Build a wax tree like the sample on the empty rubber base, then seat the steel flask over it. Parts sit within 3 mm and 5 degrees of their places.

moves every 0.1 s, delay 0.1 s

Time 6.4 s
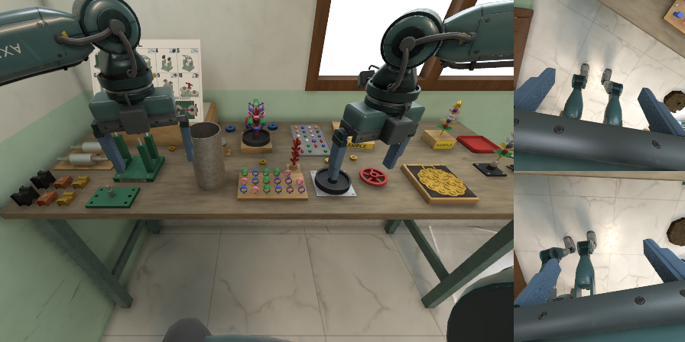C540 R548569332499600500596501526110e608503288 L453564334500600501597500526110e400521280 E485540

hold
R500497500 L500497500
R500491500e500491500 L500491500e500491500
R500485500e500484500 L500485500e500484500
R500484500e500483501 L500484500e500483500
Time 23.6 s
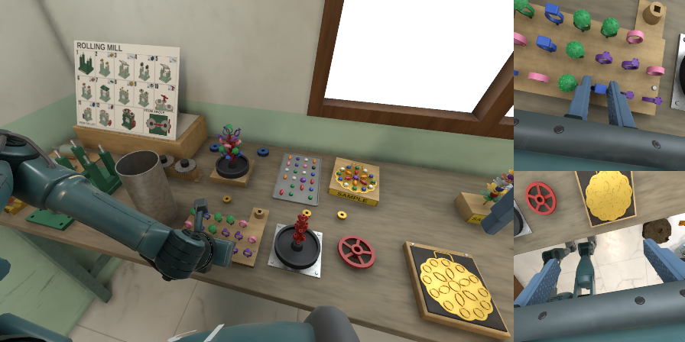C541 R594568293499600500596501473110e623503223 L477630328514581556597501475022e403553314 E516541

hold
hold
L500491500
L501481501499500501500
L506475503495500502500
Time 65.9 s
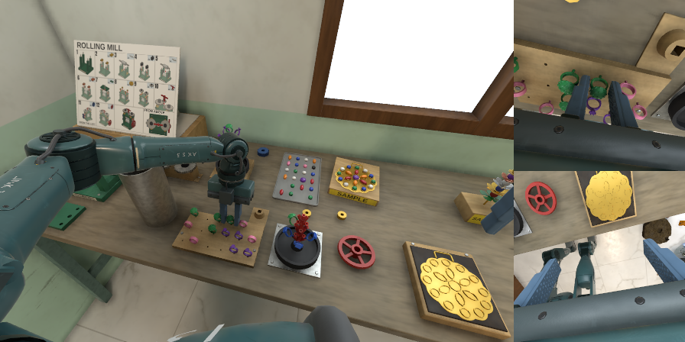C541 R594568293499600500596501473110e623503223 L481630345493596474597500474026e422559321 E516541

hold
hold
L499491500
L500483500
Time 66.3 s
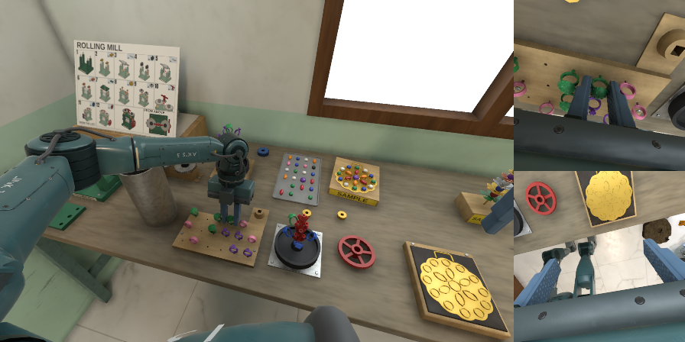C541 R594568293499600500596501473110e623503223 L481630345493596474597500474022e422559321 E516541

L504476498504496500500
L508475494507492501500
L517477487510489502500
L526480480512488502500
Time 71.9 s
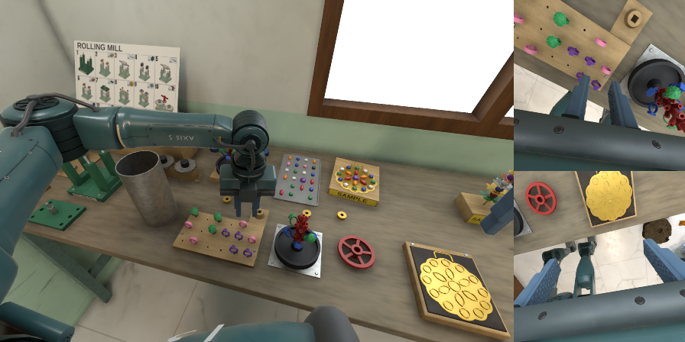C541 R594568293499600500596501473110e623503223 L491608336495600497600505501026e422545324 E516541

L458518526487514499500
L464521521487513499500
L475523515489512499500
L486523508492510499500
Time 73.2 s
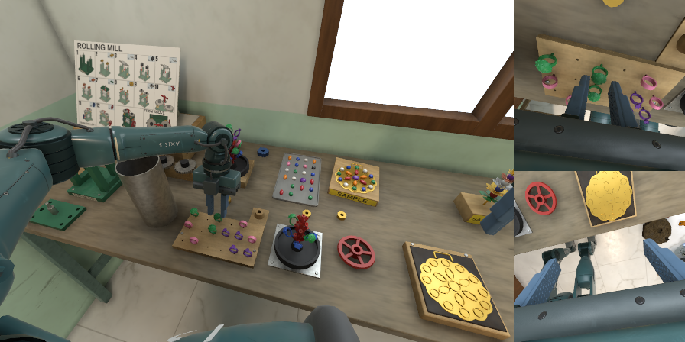C541 R594568293499600500596501473110e623503223 L472625347493596474597500474026e415554320 E516541

L501512500
L500508500
hold
hold
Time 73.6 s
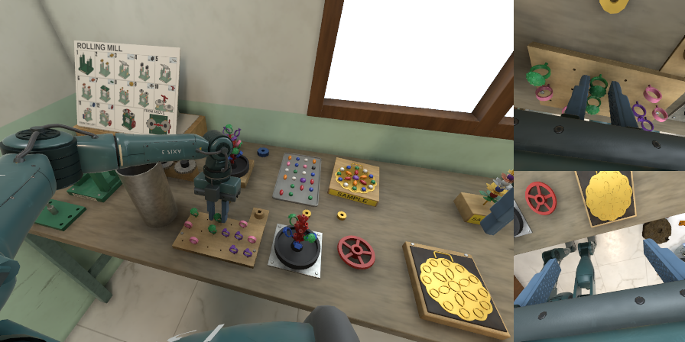C541 R594568293499600500596501473110e623503223 L472630347494596474597500474026e416556320 E516541

hold
L500500500500500500495
hold
L500500500
hold
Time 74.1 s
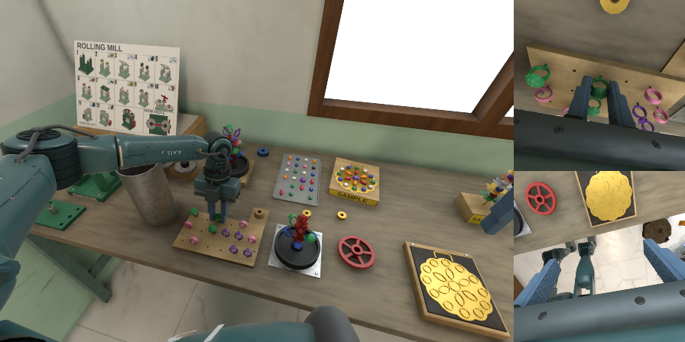C541 R594568293499600500596501473110e623503223 L472630347494596474597500474022e416557320 E516541

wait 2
L500492500
L501483499500501500500
L503477498503504498500
L507475496506508496500
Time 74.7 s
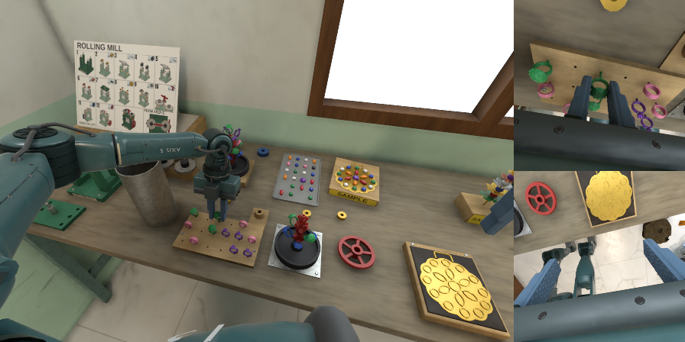C541 R594568293499600500596501473110e623503223 L473627347494596474597500474022e416555320 E516541

L514477492509511494500
L521481487510512493500
L526485483510513493500
L529487482510513492500e500493501
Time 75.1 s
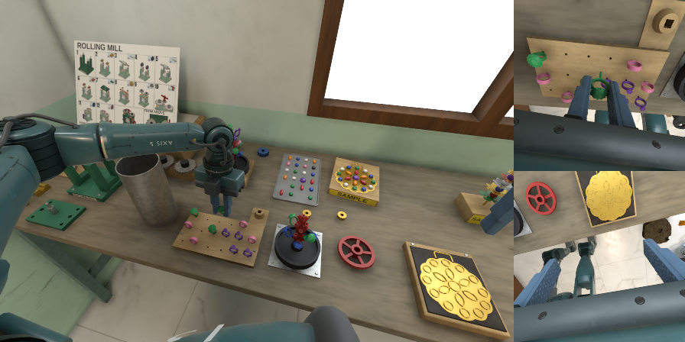C541 R594568293499600500596501473110e623503223 L478618343498599486592496460022e412551319 E516541

L530488482510514492500
L530489481510513493500
L531490481510513493500
L531491481510513492500
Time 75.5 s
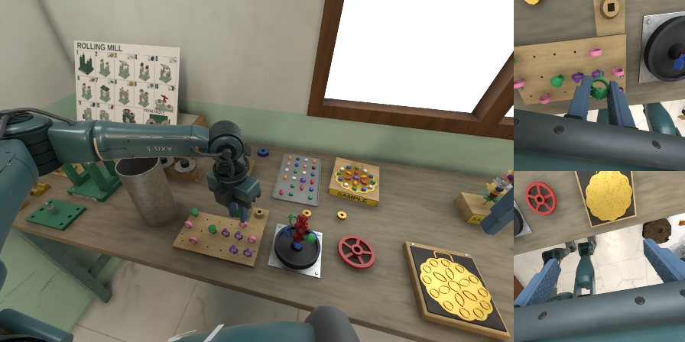C541 R594568293499600500596501473110e623503223 L490613336507600501582495443022e413549320 E516541

L531491482510514492500
L531492482510514492500
L531494483510513492500
L530498485509513493500
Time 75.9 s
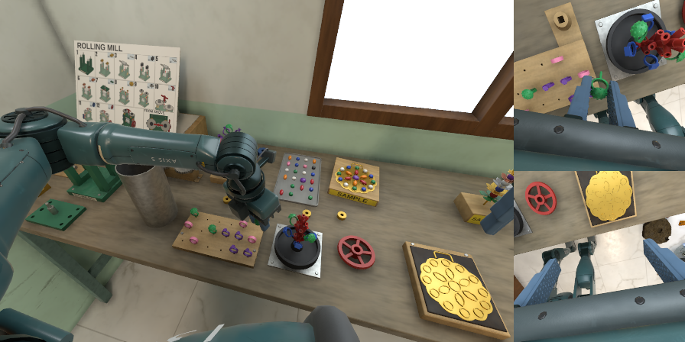C541 R594568293499600500596501473110e623503223 L502609329518598512570496429022e418549322 E516541

L528503491509513493500
L525508497509512493500
L518511501506507495500
L511510503503503498500
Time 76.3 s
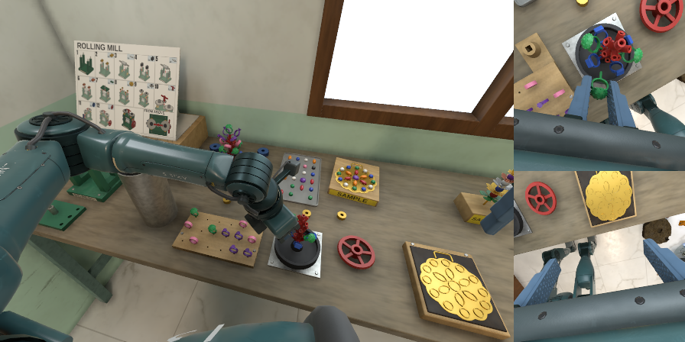C541 R594568293499600500596501473110e623503223 L515610324532592521553501415022e423552323 E516541

hold
L501502501
hold
hold
L501501500
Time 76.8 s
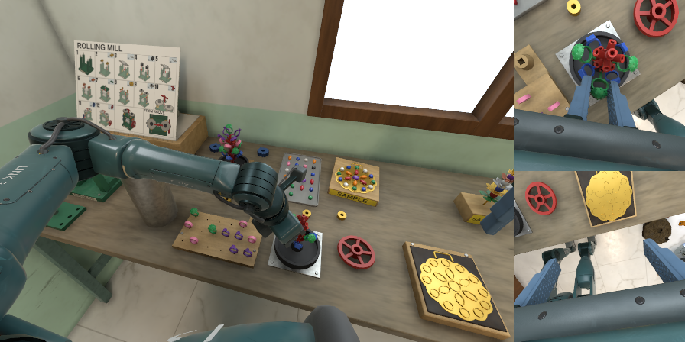C541 R594568293499600500596501473110e623503223 L518612325534591523551502414022e425554323 E516541

L502503500
L502504501
L502503502
L503503502
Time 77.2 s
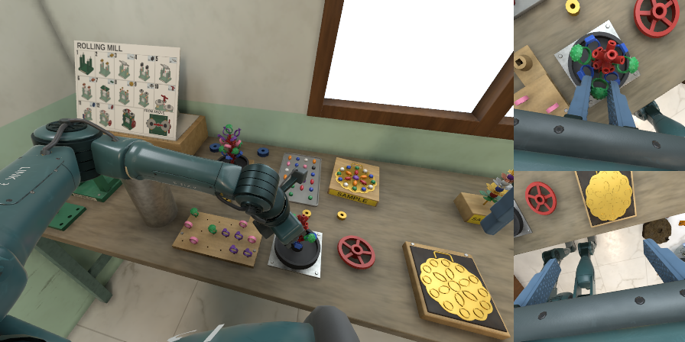C541 R594568293499600500596501473110e623503223 L519614325534591523551502414022e426555323 E516541

L503504501
L503504501
L503504502
hold
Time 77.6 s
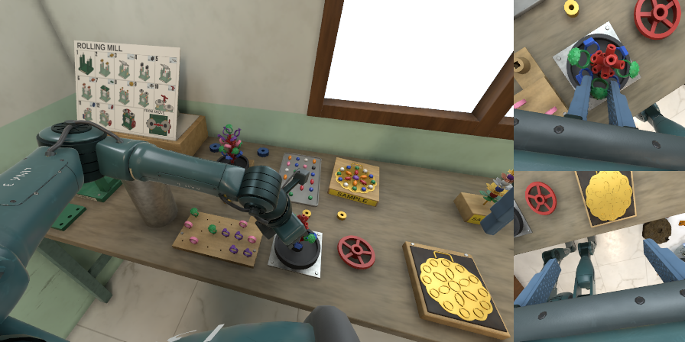C541 R594568293499600500596501473110e623503223 L520615326534591523551502414022e427556324 E516541

hold
hold
L500500500499500500504
hold
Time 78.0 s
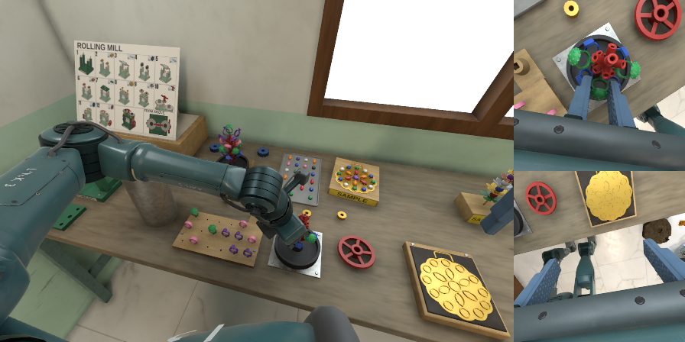C541 R594568293499600500596501473110e623503223 L520615326534591523551502414022e427556324 E516541

L498496499
L494489496
L488482495501498499500
L482478496502494498500
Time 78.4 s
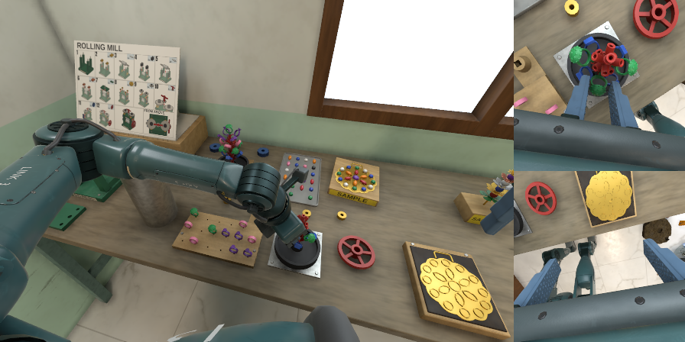C541 R594568293499600500596501473110e623503223 L519613325534591522551502414026e426555323 E516541

L473481502504490497500
L461487511505487497500
L452495519506485496500
L448500524506484495500
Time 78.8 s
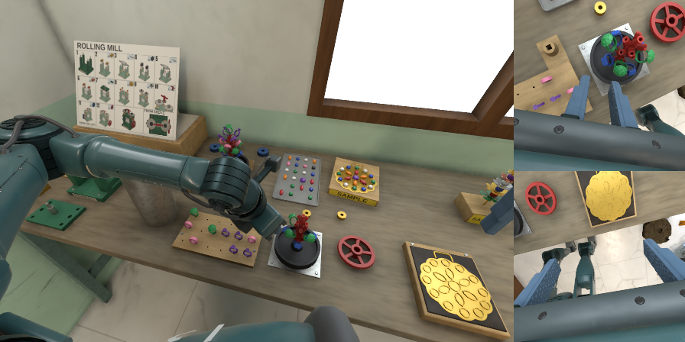C541 R594568293499600500596501473110e623503223 L505606327534588533564504423026e415552320 E516541

L448504526506483495500
L448505528506483496500e456496467
L448508528506484496500e462495466
L448508529506484496500
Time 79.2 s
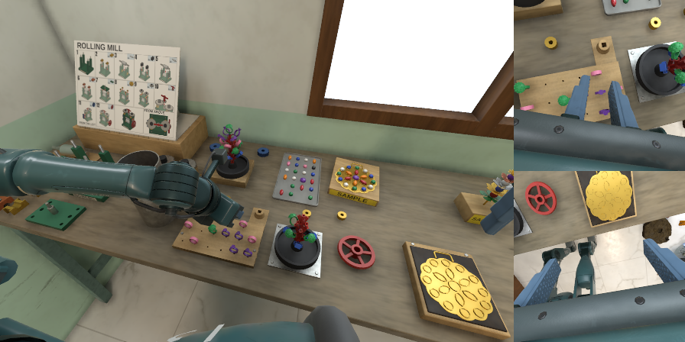C541 R594568293499600500596501473110e623503223 L483607338530582548581505441026e394551307 E516541

L449511528506484496500
L451514528506483496500
L458518524506484496500
L468522518505486496500
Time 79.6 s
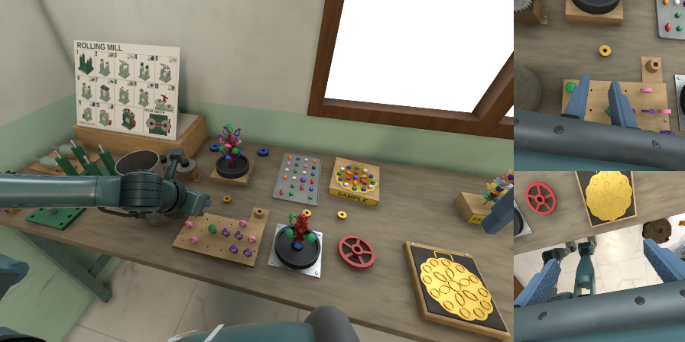C541 R594568293499600500596501473110e623503223 L462612350522576562592504462026e382550294 E516541

L481523510504490497500
L492519504502494498500
L499513501501497499500e501513498
L500506500e500512496
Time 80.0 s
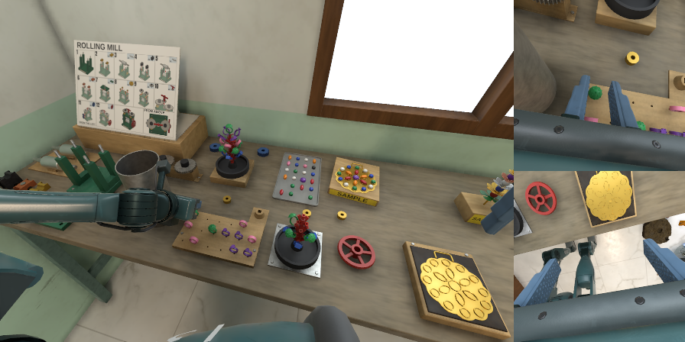C541 R594568293499600500596501473110e623503223 L455621354517572567597501474026e381552291 E516541

hold
hold
hold
L502503500500501500500e500511495
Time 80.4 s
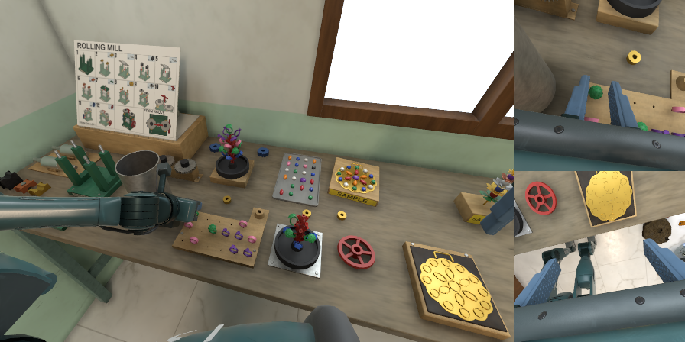C541 R594568293499600500596501473110e623503223 L455622354517572568597501475026e381555290 E516541

L501506500e499522488
L501507499e500530484
L500506500e501533481
L501507501501500500500e504541475
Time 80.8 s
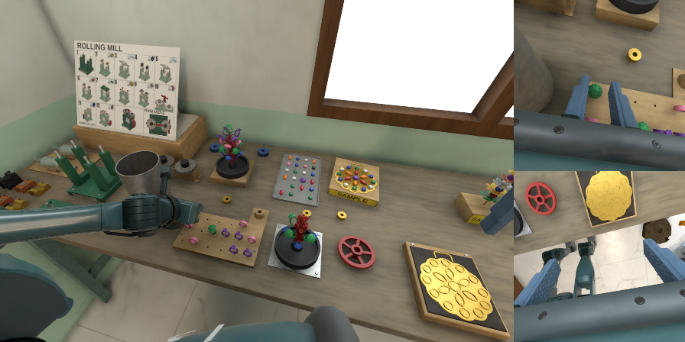C541 R594568293499600500596501473110e623503223 L456624354517572567596501474026e381563286 E516541

L501508502e511553467
L500509501501500500500e523567454
L495509501501499500500e528562453
L493508500e527545464
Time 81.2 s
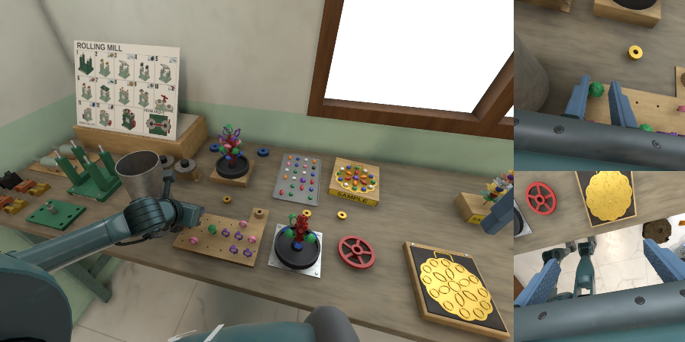C541 R594568293499600500596501473110e623503223 L456628354518572567596501473026e385584273 E516541

L496504501500499501500e518525481
hold
hold
L501500500500500500495
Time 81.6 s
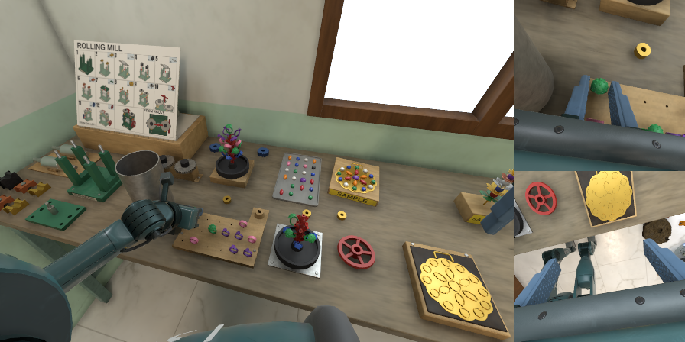C541 R594568293499600500596501473110e623503223 L455629354517572567597502474026e393596263 E516541

hold
L500500500
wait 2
L500491500501500500500
L501482500
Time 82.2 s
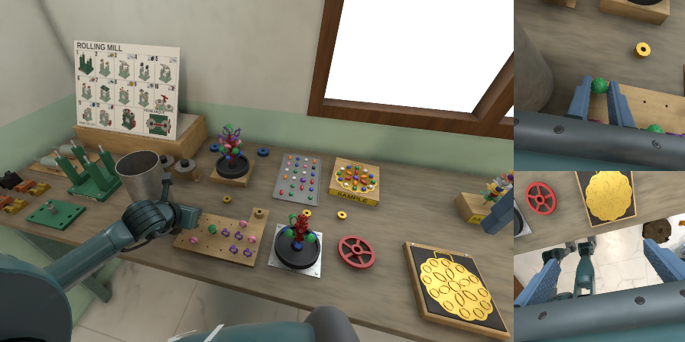C541 R594568293499600500596501473110e623503223 L455629354517572567597501474022e393596263 E516541

L506475498498503502500
L513474496495506504500
L527474495493509506500
L540476494492511507500e520498546
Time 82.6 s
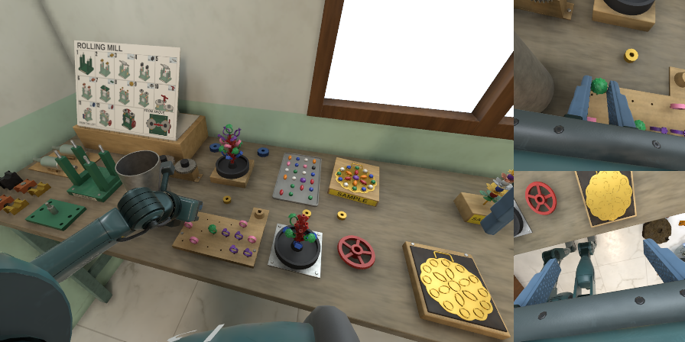C541 R594568293499600500596501473110e623503223 L458620353518574565595503470022e392594268 E516541

L549479493492512508500e528496553
L552483492492512508500e532490556
L553486492492512507500e535485556
L554487492492512507500e539480554
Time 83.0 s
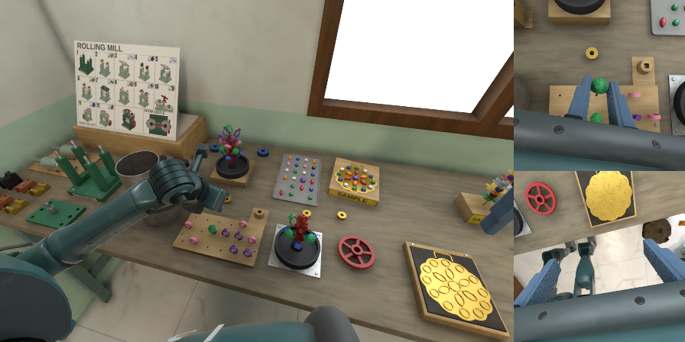C541 R594568293499600500596501473110e623503223 L476612350519583553589509454022e403592289 E516541

L555488492491512507500e543476550
L555489492491512507500e546472545
L555490492492512507500e547468540
L555491492492512507500e551471532
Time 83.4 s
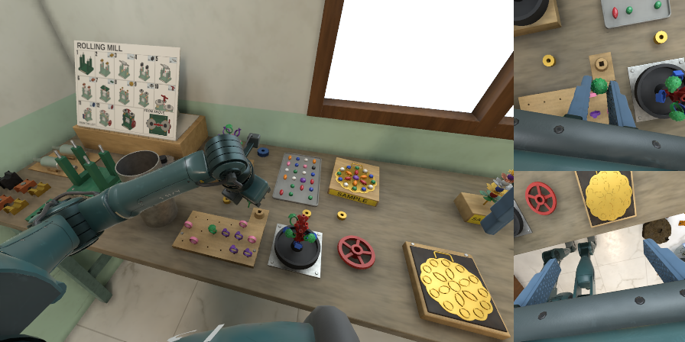C541 R594568293499600500596501473110e623503223 L499607346517590539578512439022e420582310 E516541

L555493491492513507500e555473525
L554495489491513508500e557477517
L552500487491513508500e556475512
L548505485491514508500e552478505
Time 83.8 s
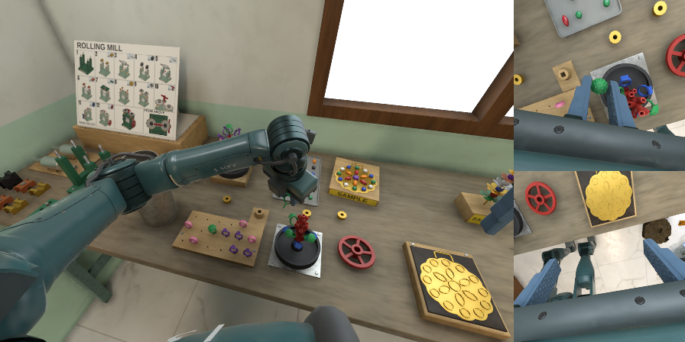C541 R594568293499600500596501473110e623503223 L519604343513595527566512426022e443571321 E516541

L532513484491513508500e538490499
L515518484492512507500e523500496
L500518489495507504500
L495513493498503501500
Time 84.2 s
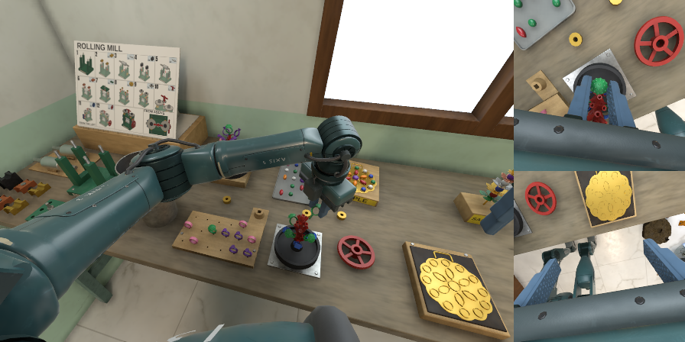C541 R594568293499600500596501473110e623503223 L536608336503599511548508413022e460566322 E516541

L495507497499501500500
hold
hold
hold
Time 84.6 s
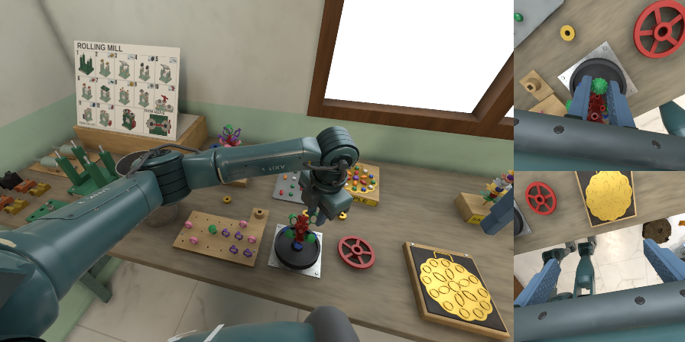C541 R594568293499600500596501473110e623503223 L535612334503600509545507411022e459567321 E516541

L499501499
L498502498
L497502498
L497502498
L498503498
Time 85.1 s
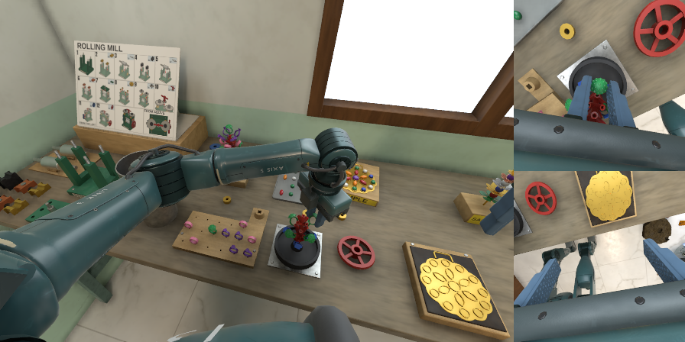C541 R594568293499600500596501473110e623503223 L534612334503600509545507411022e458568321 E516541

L498503498
L498503499
L497503499
L497504499
